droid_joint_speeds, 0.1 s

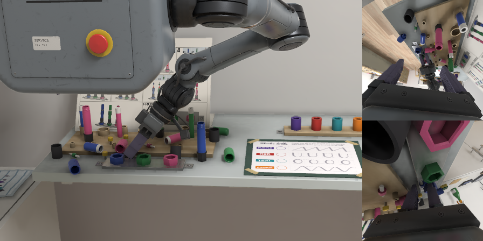R joints 71 26 -107 92 -37 12 61, 385 40 28, -23 62 -75, -97 -11 21, 26. L joints 100 52 -115 96 -59 41 23, 456 214 198, -27 -55 -79, 90 -43 0, 94. Torso joints 607. Base. Camera -1018 -364 621, 93 17 -33, 17 -98 -4

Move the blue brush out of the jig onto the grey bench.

[0.00, 0.00, 0.00, 0.00, 0.00, 0.00, 0.00, 0.89, 0.00, 0.00, 0.00, 0.00, 0.00, 0.00, 0.00, 0.00, 0.000, 0.000, 0.000, 0.00]
